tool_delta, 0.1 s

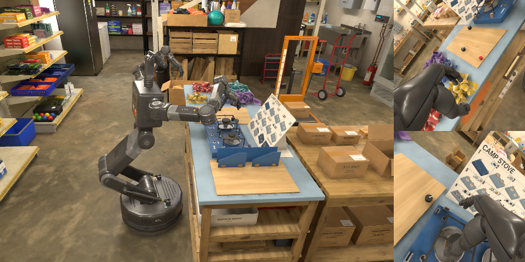R 256 775 1733, -10 99 9, 99 8 12, 96, tips 15 -12 123, 24 106 124, 6 107 125, -10 40 66, -21 39 60. L -146 719 2229, 0 100 0, -94 0 35, 53, tips 15 -13 124, 24 -81 125, 6 -81 125, -10 -40 66, -22 -39 59. Base. Camera 962, 2 49 87, 100 -3 0

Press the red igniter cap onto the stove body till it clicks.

R505497502500500500499t500509502i500494501m500496500r500500501l500500500 L500500500500500500501t500501500i500501500m500501500r500500500l500500500 B500500500
